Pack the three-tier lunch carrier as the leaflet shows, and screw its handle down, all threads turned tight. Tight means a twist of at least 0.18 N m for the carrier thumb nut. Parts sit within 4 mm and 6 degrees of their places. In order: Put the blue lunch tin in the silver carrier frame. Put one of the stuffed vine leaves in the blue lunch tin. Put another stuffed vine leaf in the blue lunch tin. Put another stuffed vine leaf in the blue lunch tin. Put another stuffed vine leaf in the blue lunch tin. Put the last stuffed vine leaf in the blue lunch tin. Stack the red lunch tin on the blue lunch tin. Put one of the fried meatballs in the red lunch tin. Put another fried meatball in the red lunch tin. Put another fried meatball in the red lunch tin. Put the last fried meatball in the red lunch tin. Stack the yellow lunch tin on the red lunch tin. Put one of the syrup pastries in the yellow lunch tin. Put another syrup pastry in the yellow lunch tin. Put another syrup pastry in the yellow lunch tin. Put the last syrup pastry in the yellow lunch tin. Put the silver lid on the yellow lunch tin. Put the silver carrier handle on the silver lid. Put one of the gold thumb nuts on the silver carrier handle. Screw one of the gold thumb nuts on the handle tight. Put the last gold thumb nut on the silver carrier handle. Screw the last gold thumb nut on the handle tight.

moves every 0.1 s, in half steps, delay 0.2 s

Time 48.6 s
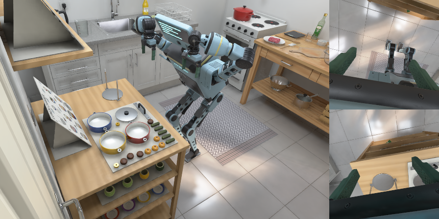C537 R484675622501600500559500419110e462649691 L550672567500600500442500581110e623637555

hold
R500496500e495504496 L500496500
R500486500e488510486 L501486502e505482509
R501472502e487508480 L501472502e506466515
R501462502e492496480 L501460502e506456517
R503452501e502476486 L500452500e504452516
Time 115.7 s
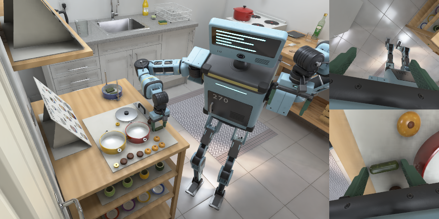C537 R507737509502600500417501444068e477675580 L628635437500600500416500554110e700595462

hold
hold
R500500500500500500497
hold
R500500500500500500497
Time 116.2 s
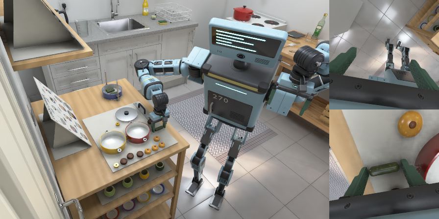C537 R507738509502600499417501444067e477676580 L628635437500600500416500554110e700595462

hold
R500500500500500500497
hold
R500500500500500500497
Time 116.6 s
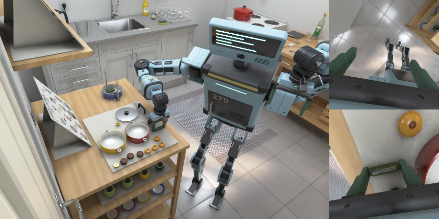C537 R507738509502600499417501444060e477676580 L628635437500600500416500554110e700595462

hold
R498490501
R497470504
R484452517
R465440536500498500500
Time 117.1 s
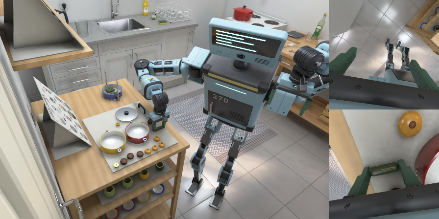C537 R507737509502600499417501444058e477676581 L628635436500600500416500554110e700595462

R450436552
R443438561
R441444564502498499500
R437448566
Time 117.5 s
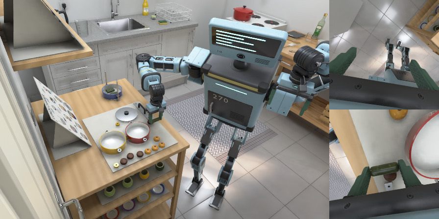C537 R500725516501600499417501444058e479668591 L628635436500600500416500554110e700595462

R436450569501498497500
R436452569
R436454569502498499500e535486554
R435458570e534488543
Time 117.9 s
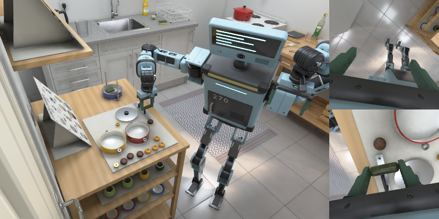C537 R486713530502600500418502443058e486659608 L628635436500600500416500554110e700595462

R433460571e532490540
R434462572502498499500e527490531
R433462571e521492523
R434468572502498499500
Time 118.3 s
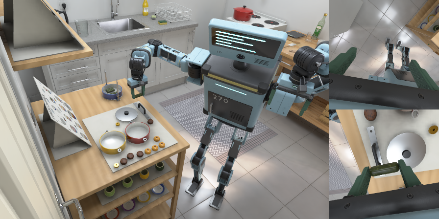C537 R471703546503600500419502442058e494656619 L628635436500600500416500553110e700595462

R432470573503498501500
R430474574503498501500
R430478574502498499500
R430484574502498499500
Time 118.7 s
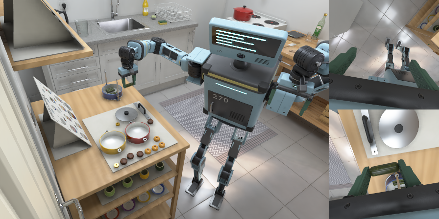C537 R456696561503600501420503440058e498654624 L628635437500600500416500554110e700595462

R428490575
R428498575503498501500e486506487
R430512574e486510485
R431530571501498502500
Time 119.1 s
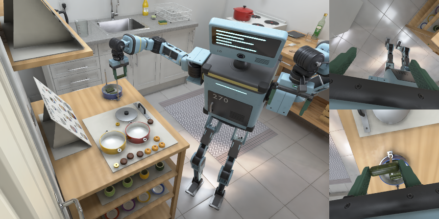C537 R440692578504600501421504439058e498653623 L628635437500600500416500554110e700595462

R442550561503498501500
R456572545503498501500
R471576526
R486564512
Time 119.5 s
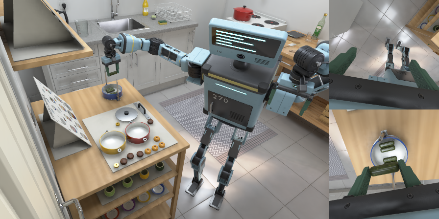C537 R425698594504600502422504438058e495655620 L628634437500600500416500554110e700595462

R495542503
hold
R499502498500500500500
hold
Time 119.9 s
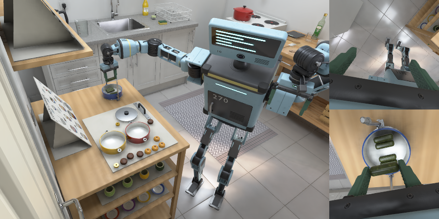C537 R421711598504600502422505438058e493656619 L628635437500600500416500554110e700595462

hold
R501520497
R501540497
R500562500
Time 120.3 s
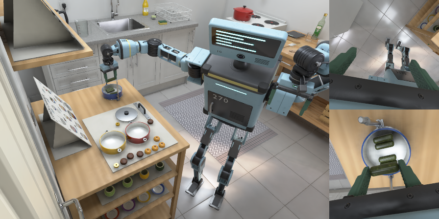C537 R421712597504600502422505438058e493656618 L628635437500600500416500554110e700595462

R500576500
R500578500
R500570500
R500554500
